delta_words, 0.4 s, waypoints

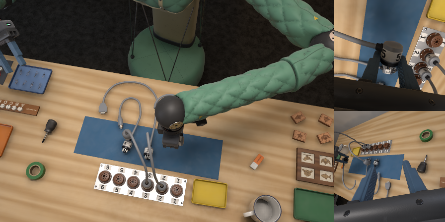R -465 767 465, 43 53 -73, -88 42 -21, 47. L 22 926 277, 6 100 -7, -16 -6 -99, 30. Camera 1863, 0 93 38, 100 0 0

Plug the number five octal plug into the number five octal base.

R up 1 near 51 tipaway 21 cw 16 tipright 7 L left 113 up 37 away 62 tipnear 18 cw 10 tipright 15 close 10
